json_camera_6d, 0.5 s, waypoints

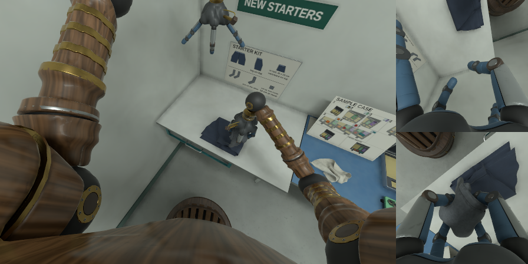R 243 19 852, 0 53 85, 35 -80 49, 40, tips 0 -30 178, 30 1 178, 0 30 178, -29 0 178. L 73 -432 731, 0 53 85, -11 85 -52, 46, tips 0 32 179, 146 0 157, 0 -33 179, -146 0 158. Base. Head 10 58. Camera 1734, 0 -52 -85
{"right": {"position": [0.243, 0.019, 0.852], "rotation": [-0.937, -0.298, 0.182, 0.349, -0.797, 0.493], "gripper": 0.040, "thumb": [0.000, -0.030, 0.178], "index": [0.030, 0.001, 0.178], "middle": [0.000, 0.030, 0.178], "ring": [-0.029, 0.000, 0.178]}, "left": {"position": [0.073, -0.432, 0.731], "rotation": [0.994, 0.091, -0.058, -0.108, 0.845, -0.523], "gripper": 0.046, "thumb": [0.000, 0.032, 0.179], "index": [0.146, 0.000, 0.157], "middle": [0.000, -0.033, 0.179], "ring": [-0.146, 0.000, 0.158]}, "base": [0.000, 0.000, 0.000], "head": [0.176, 1.014]}

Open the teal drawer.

{"right": {"position": [0.243, 0.020, 0.851], "rotation": [-0.937, -0.298, 0.182, 0.349, -0.797, 0.493], "gripper": 0.040, "thumb": [0.000, -0.030, 0.178], "index": [0.030, 0.000, 0.178], "middle": [0.000, 0.030, 0.179], "ring": [-0.029, 0.000, 0.178]}, "left": {"position": [0.073, -0.431, 0.729], "rotation": [0.994, 0.090, -0.059, -0.108, 0.846, -0.522], "gripper": 0.046, "thumb": [0.000, 0.032, 0.179], "index": [0.146, 0.000, 0.158], "middle": [0.000, -0.033, 0.179], "ring": [-0.146, 0.000, 0.157]}, "base": [-0.017, 0.000, -0.004], "head": [0.173, 1.014]}
